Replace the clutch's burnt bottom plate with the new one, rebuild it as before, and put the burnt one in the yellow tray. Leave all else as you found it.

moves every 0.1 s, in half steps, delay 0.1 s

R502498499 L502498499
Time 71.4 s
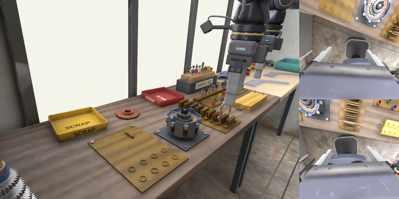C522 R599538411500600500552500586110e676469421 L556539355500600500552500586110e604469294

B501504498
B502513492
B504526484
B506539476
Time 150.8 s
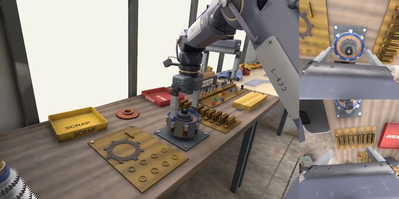C522 R571543430500600500431500572110e635474385 L537570399500600500572500570110e543487325

L499514498
L499512498
hold
L501502497
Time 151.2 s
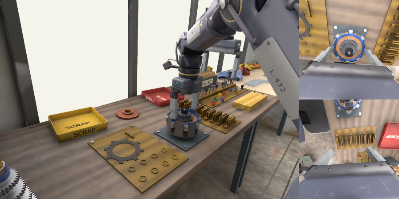C522 R571543430500600500431500572110e635474385 L536572399500600500572500570110e543487325

hold
L501500497500500500474
hold
hold
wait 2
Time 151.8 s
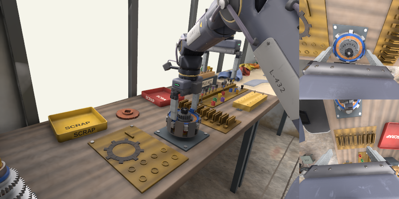C522 R571543429500600500431500572110e635474385 L537573399500600500572500570102e543487326

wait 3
L499488498
L499476498
L499458498
L499438498
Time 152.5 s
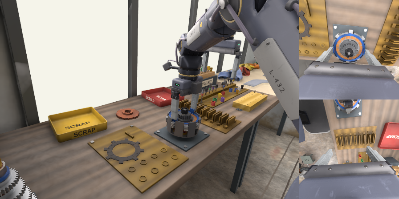C522 R571544430500600500431500572110e635475385 L537573399500600499572500570100e543487325

L501448497
L502460499
L501478497
L501490497
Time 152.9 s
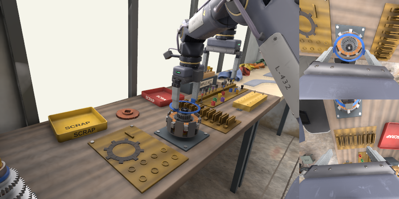C522 R571543429500600500431500572110e635474385 L536562399500600500572500570100e544485323

hold
hold
L501512497496500495500
L501524497491500491500
L501532497489500490500
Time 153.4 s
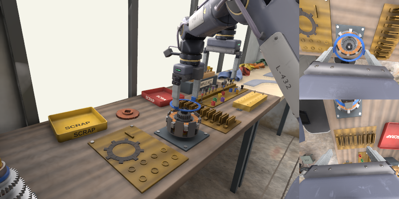C522 R572543429500600500431500572110e635474385 L537562399501600499572500570100e544485324

L501528497491500491500
L503518496495500494500
hold
hold
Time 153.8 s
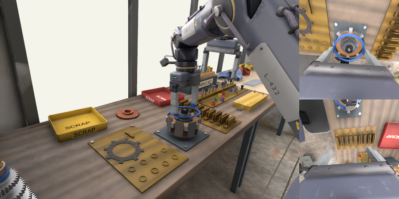C522 R571543430500600500431500572110e635474385 L537568399508599492572500570100e541490328

L499502498
L499506498
L498510496
L501510497
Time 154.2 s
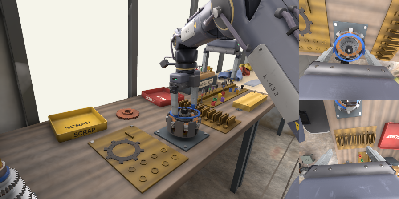C522 R571543430500600500431500572110e635474385 L537569399508599492572500570100e541490328

L499506498
hold
L496498502
L496498502
